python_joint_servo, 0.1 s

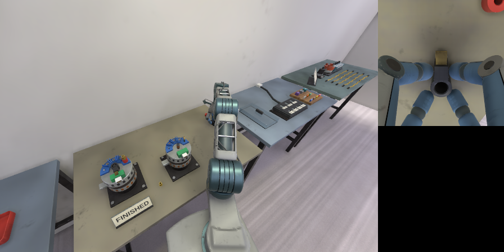R joints 17 6 55 52 0 72 73, 698 -252 32, 0 0 -100, -10 -100 0, 33, tips 0 -27 157, 27 0 157, 0 25 157, -28 0 157. Torso joints 514. Base. Camera 20 140 692, 70 -21 -68, -28 -96 0
arm.servo_j([0.301, 0.101, 0.965, 0.912, -0.006, 1.264, 1.274])
arm.gripper.move(0.033)
arm.move_thumb(0.000, -0.027, 0.157)
arm.move_index(0.027, 0.000, 0.157)
arm.move_middle(0.000, 0.025, 0.157)
arm.move_ring(-0.028, 0.000, 0.157)
torso.move(0.514)
base.move(0.000, 0.000, 0.000)

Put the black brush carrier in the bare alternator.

arm.gripper.move(0.025)
arm.move_thumb(0.000, -0.023, 0.157)
arm.move_index(0.023, 0.000, 0.157)
arm.move_middle(0.000, 0.020, 0.157)
arm.move_ring(-0.024, 0.000, 0.157)
